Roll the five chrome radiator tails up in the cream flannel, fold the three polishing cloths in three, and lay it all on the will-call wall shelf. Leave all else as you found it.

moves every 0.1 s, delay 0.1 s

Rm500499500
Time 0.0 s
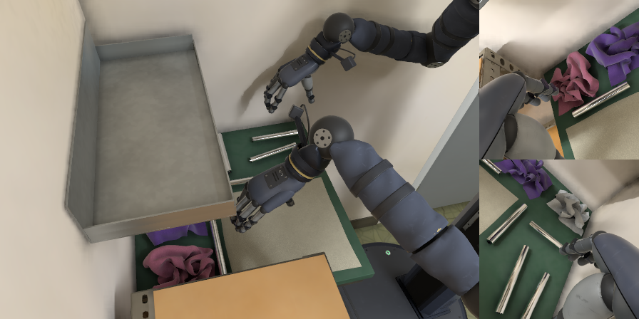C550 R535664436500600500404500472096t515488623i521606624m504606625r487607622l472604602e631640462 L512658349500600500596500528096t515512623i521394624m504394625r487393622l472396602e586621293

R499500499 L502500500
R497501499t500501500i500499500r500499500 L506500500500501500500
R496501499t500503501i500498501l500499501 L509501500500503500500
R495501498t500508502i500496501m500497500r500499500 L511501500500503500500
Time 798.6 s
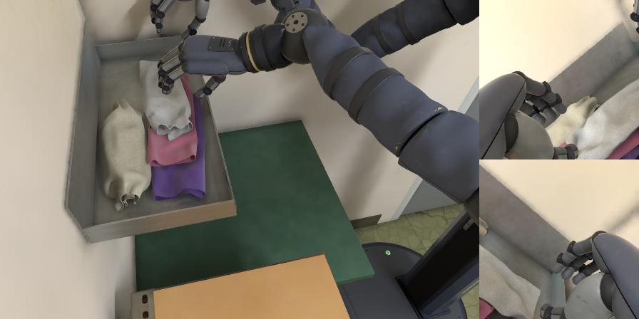C550 R466601421452588497414453480039t515520625i521574625m504574626r488574622l472576609e562628438 L478599374453587512587548490039t515480625i521426626m504426626r487425622l472424609e568574299

R516499496498499502500 L516500495499498502500
R519498496498499503500t500497500i500503500m500503500r500503500l501503500 L519500494499498503500t500503500i500497500m500497500r500497500l500497500e502500487
R522498496497499503500 L522499494499498504500e503500485
R524498496497499503500t500497500i500503500m500503500r500503500l500503500 L524499493499498504500t500503500i500498500m500497500r500498500l500498500e503502486
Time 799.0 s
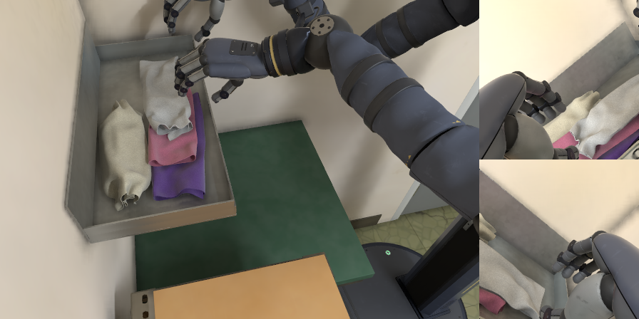C550 R474600419449586494416449481044t514517624i521576625m504577626r487577622l472579609e566632439 L485599372449585510585552492044t515483625i521424626m504424626r487423622l472421609e569575294

R525498496497499504500l500502500 L525500493499497503500i500498500r500498500l500498500e503503488
R524500495498499504500t501497500i500503500m500503500r500503500l500503500 L524501493499497503500t500503500i500497500m500497500r500497500l500497500e503500488
R523503495498499502500 L523503493499498502500e503502489
R521506495t500497500i500503500m500503500r500503500l500503500 L521507493498498500500t501503500i500497500m500497500r500497500l500497500
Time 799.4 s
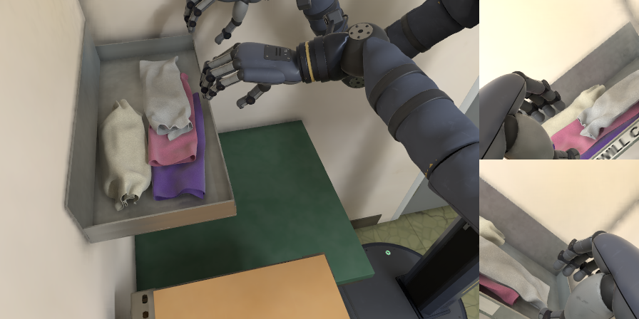C550 R485600417444582490420443481050t515515625i521579625m504580626r487580622l473582609e574638438 L496599368444582507582557495050t514485625i522421626m504420626r487420622l472418609e571576288

R519510495499499499500 L520511492499497499500
R519513494t500497500i500503500m500503500r500503500l500503500 L520513492499498499500t500503500i499497500m500497500r500497500l500497500
R519513494500499499500t500497500r500503500 L519513492499498499500t500503500r500497500
R518512495500499498500t500496500i500503500m500503500r500503500l500502500 L519514492499498498500t500504500i500497500m500497500r500497500l500497500
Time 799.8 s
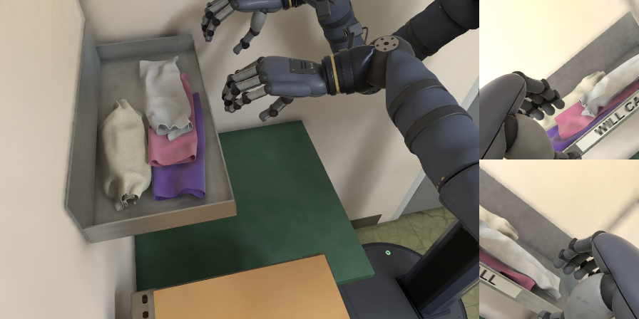C550 R493604415445582488420443481056t515512625i521582625m504583626r487583622l472586609e582643438 L505604365444583504583556497056t515488625i521418626m504417626r487417622l472414609e572579283

R518513495 L519514492499498498500e503505494
R517515495500500498500t500497500i500503500m500503500r500503500l500502500 L517515492499498498500t500503500i500497500m500497500r500497500l501498500e503505494
R514517496500500497500 L515518493500498497500e503508495
R511519496501500496500t500498500i500503500m500502500r500503500l500502500 L513520494500498496500t500502500i500497500m500498500r500497500l500498500e503510496
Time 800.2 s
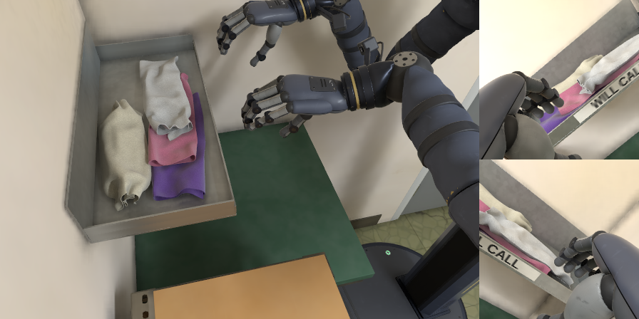C550 R501611413447584487418446481063t515508625i521585625m504586626r487586622l472589609e591647437 L513610361446584501584554499063t515492625i521415626m504414626r487414622l472411609e574582280

R510521496501500496500 L511521493500498496500e503509497
R509521495501500496500t500498500m500502500l500502499 L510521493500499496500t500502500i500498500m500498500
R509519496501500496500r500501500l500502499 L509519494500499496500r500499500l500498499
R508517497501500496500t500498500i500501500r500501500l500503499 L508517495500499496500t500502500i500499500r500499500
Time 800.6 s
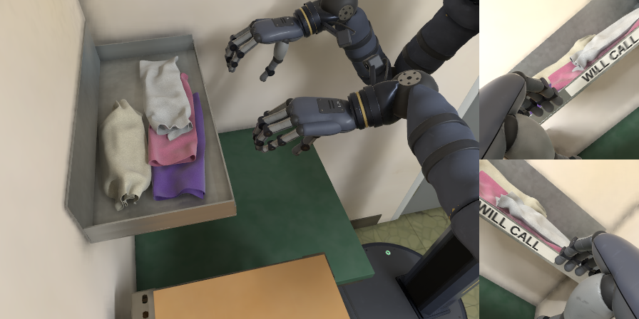C550 R506620411452587489415451480067t515506625i521588625m504588626r487588622l473588609e598649436 L518620358451587500587549501067t515494625i521412626m504412626r487412622l472411609e575586278

R507515497501500497500 L507514496500499497500l500497499
R505512498500500497500i500501500m500501500r500501500 L506511496500500497500i500499500m500499500r500499500
R504509498500500498500 L505510497500500498500
R503507498e506501496 L504507498
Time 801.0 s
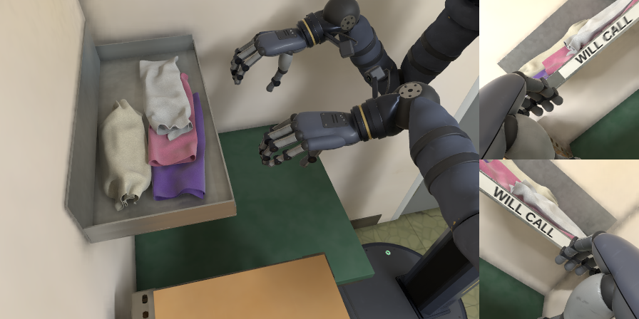C550 R509626410456589489413455480069t515505625i521589625m504589626r487589622l473591609e604651435 L521626356456590500590544502069t515495625i521411626m504411626r487411622l473410609e577590276

R502504499501500499500e503501496 L502503499500500499500
hold
hold
hold
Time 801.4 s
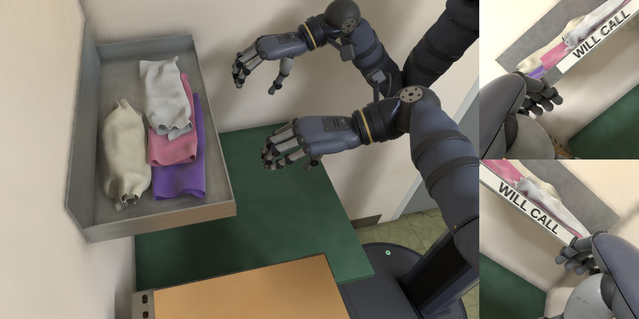C550 R509627409457590490412456480069t515505625i521589625m504589626r487590622l473591609e605651434 L522627356456590500590544502069t515495625i521411626m504411626r487410622l473409609e577591276

L500500500
hold
hold
L500500500
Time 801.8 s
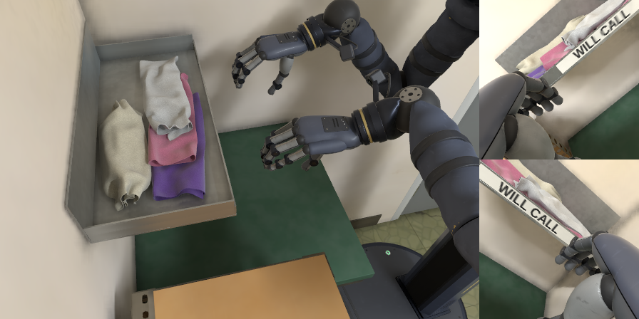C550 R509627409457590490412456480069t515505625i521589625m504589626r487590622l473591609e605651434 L522627356456590500590544502069t515495625i521411626m504411626r487410622l473409609e577591276

hold
hold
